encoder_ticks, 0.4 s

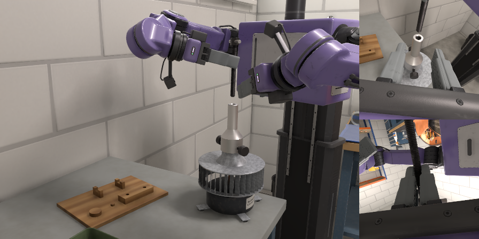R joints 104 6 70 57 143 123 37, 429 81 380, -83 50 -26, -52 -86 0, 10. L joints 64 60 122 94 111 106 -111, 457 170 324, -35 -86 -38, -93 38 0, 42. Torso joints 753. Camera 1036 624 440, -61 -75 -24, -77 63 0
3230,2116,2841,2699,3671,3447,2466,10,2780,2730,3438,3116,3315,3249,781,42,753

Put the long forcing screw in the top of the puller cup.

3207,2117,2834,2709,3673,3425,2461,0,2780,2731,3438,3117,3315,3248,782,42,753
